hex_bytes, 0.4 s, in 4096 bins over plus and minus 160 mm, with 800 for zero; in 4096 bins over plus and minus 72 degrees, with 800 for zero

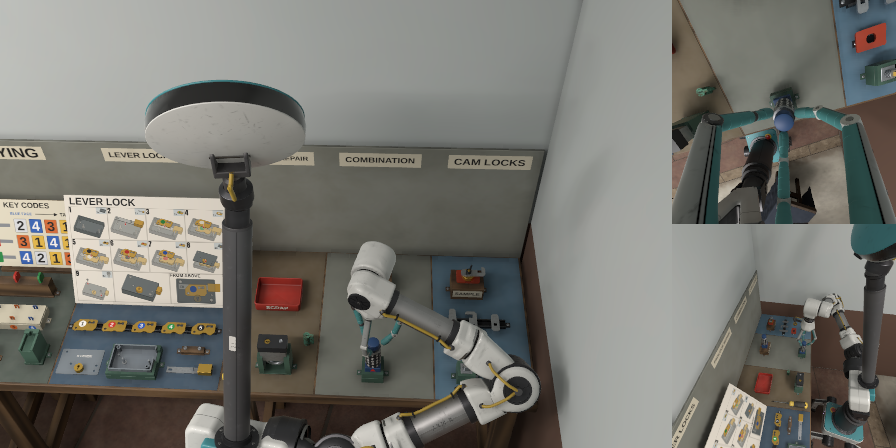R 39 1533 999, 0 100 0, 63 0 -78, 36, tips 0 -25 200, 21 12 200, -21 12 200. Base. Camera 1668, -2 74 67, 100 3 0

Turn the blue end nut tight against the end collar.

800800800800800800E1D80086D80079E7C67FF8537CC800800800800
